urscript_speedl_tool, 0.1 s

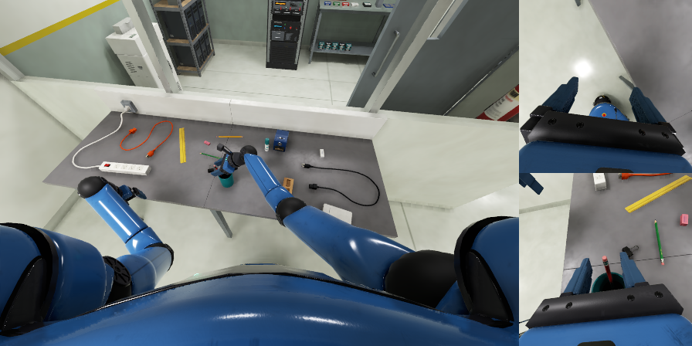R -218 715 494, -77 63 10, 12 0 99, 52. L -571 721 312, -12 98 18, 78 -2 63, 94. Camera 842, 0 84 55, 100 0 0

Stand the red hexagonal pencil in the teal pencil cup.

speedl(in_tool([0.016, -0.004, -0.064, 0.00, 0.00, 0.00]), a=5) # right
rq_move(114) # right
speedl(in_tool([0.000, 0.000, 0.000, 0.00, 0.00, 0.00]), a=5) # left
rq_move(0) # left
